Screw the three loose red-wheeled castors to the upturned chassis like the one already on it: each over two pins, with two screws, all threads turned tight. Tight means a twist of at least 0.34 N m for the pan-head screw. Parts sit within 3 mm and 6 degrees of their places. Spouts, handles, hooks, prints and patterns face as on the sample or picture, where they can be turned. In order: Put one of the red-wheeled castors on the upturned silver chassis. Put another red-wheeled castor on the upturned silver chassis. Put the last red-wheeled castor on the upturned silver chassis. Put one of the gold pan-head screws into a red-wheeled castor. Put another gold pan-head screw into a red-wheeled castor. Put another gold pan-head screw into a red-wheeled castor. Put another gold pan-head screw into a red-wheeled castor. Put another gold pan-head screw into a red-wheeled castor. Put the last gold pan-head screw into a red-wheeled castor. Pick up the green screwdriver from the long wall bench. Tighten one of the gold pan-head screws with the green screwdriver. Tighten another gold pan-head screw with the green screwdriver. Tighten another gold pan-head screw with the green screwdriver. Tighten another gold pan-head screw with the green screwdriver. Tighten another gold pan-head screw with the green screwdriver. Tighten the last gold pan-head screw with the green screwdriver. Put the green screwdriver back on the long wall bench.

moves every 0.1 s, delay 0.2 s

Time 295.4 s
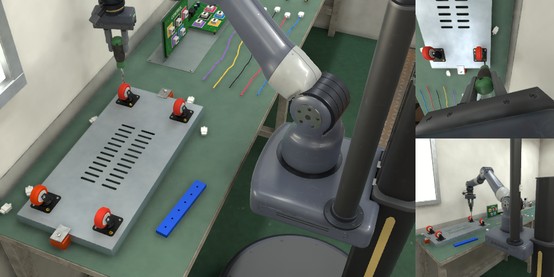C545 R437720563500600500400500506031e505640518

hold
R499492501500500500504
R497484503
R498474503
R503470504501503499500
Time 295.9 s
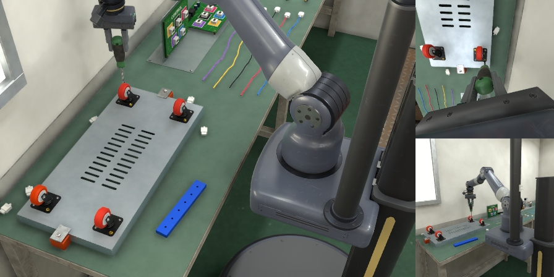C545 R437718564500600500400500507031e505641518

R518481512503514495500
R533499520505526492500
R540513525507531490500
R542520525509532490500
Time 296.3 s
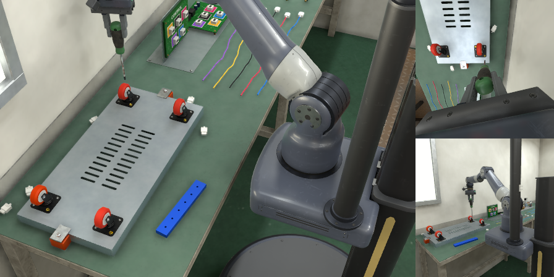C545 R441709568506600502402505521031e507639519

R543524525510532490500
R542522525511531491500
R542522524513531492500
R541522523514530493500
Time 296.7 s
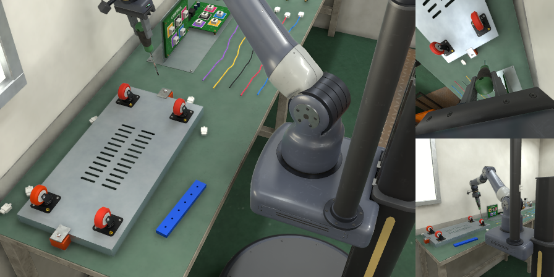C545 R459718579523597508425512565031e509640523

R534519519513524494500
R524517514510517496500
R511516506505510498500
R499516500502504500500
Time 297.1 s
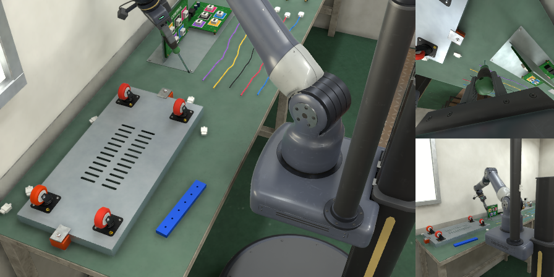C545 R474727587536592514455504589031e510642527

R488515494500501502500
R481516491498500504500
R476522489496500507500
R475525489496500508500
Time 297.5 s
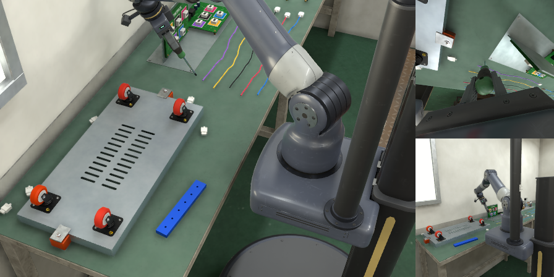C545 R474733589539591516464499593032e508645528

R475529489497499508500
R477532490497499508500
R480533491497500508500
R484533493497500508500
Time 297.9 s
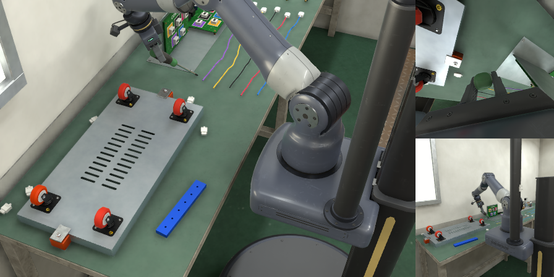C545 R463743584532594512464500593032e503652529

R488529495497500508500
R492525496498500507500
R495519498498500505500
R497515498498500504500
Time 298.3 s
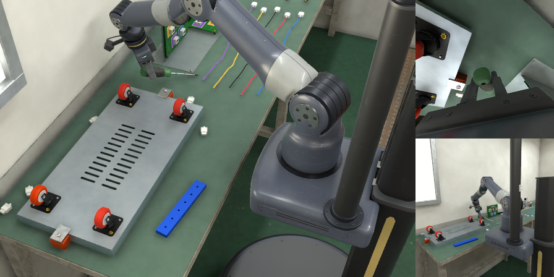C545 R456758581522597508464500593032e499660531

R497513499
R498511499499500504500
R499508499
hold
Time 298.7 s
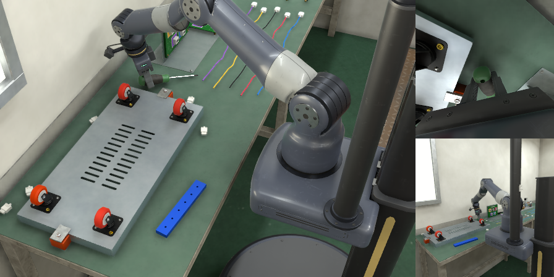C545 R454764581519598507464500593032e499663531

hold
hold
R500500500499499502513
hold
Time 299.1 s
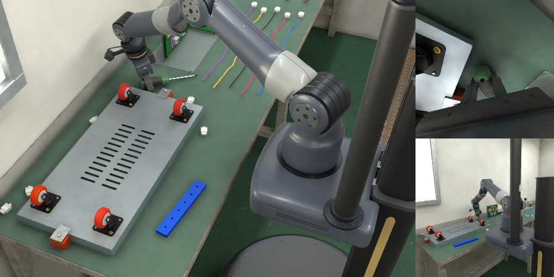C545 R454766580518598507464500593031e498664532

R501499500
hold
hold
R500498499
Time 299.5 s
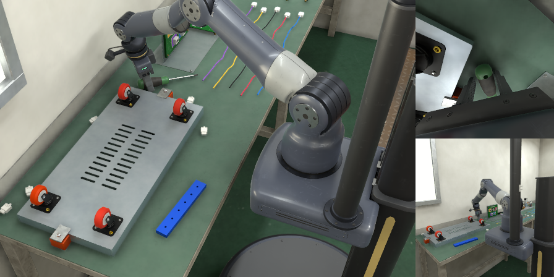C545 R454766581516598506463500593044e499663532

hold
hold
hold
R501492500
R501482500
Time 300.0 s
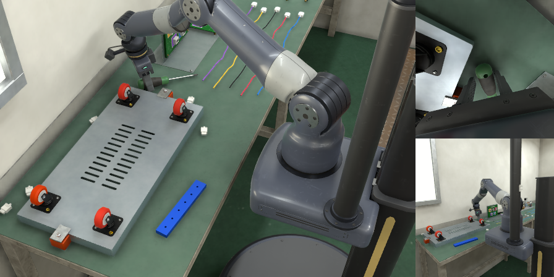C545 R454766580516598506463500593044e499663532

R502471499
R503464498
R504459497
R506457495
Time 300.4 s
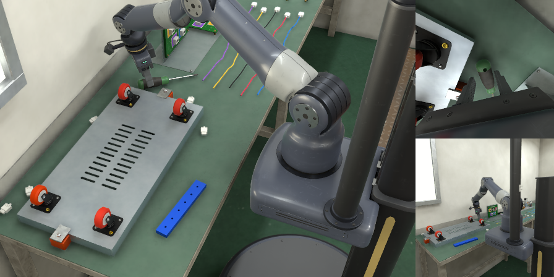C545 R454757580516598506463500593044e501656530

R507460493
R507466493
R506475495
R504484497
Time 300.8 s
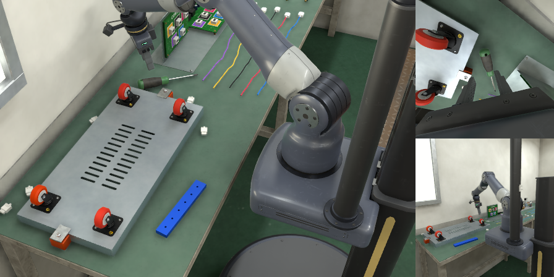C545 R456742578516599507463500593044e505647527

R503492498
hold
hold
hold
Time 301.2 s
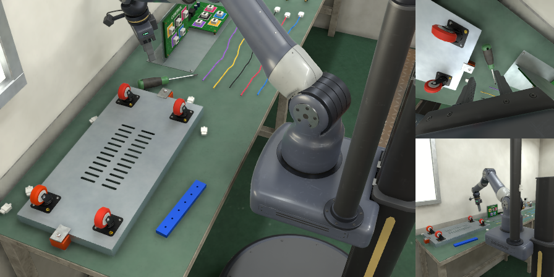C545 R458734577516598506463500593044e508642524

hold
hold
hold
hold
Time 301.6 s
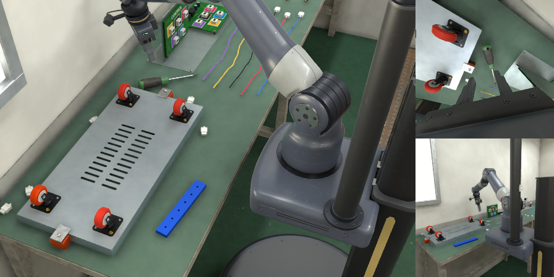C545 R458734577516598506463500593044e508642524

hold
hold
hold
hold
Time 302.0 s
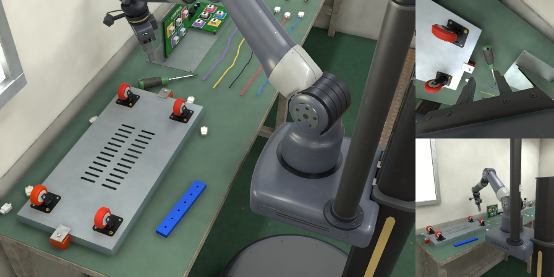C545 R458734577516598506463500593044e508643524

done
